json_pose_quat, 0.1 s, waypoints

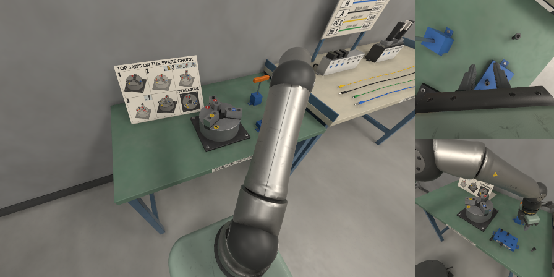R 559 -486 939, 15 -20 -97, -80 -61 0, 34. Camera 4 123 1486, 60 -23 -77, -36 -93 0
{"arm": {"position": [0.559, -0.486, 0.939], "rotation": [0.058, 0.889, -0.440, 0.114], "gripper": 0.034}}

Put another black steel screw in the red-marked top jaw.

{"arm": {"position": [0.526, -0.580, 0.904], "rotation": [0.060, 0.883, -0.450, 0.117]}}
